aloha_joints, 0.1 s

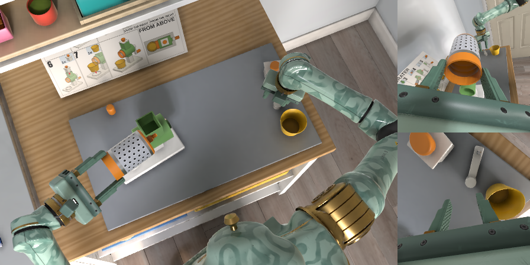R joints 7 62 -13 105 94 -102 111, 378 -431 951, 9 6 -99, -86 -50 -10, 47. L joints 29 13 -4 119 119 -104 142, 419 65 1222, 13 -97 -21, -82 1 -57, 65. Torso joints 439. Base. Camera 109 57 2292, 23 -18 -96, -61 -79 0
[0.498, 0.220, -0.064, 2.073, 2.071, -1.820, 2.485, 0.59, 0.129, 1.083, -0.219, 1.840, 1.647, -1.786, 1.943, 0.42, 0.439, 0.000, 0.000, 0.000]

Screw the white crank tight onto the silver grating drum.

[0.491, 0.216, -0.057, 2.074, 2.075, -1.815, 2.477, 0.50, 0.227, 1.068, -0.309, 1.748, 1.681, -1.896, 1.992, 0.42, 0.438, 0.000, 0.000, 0.000]
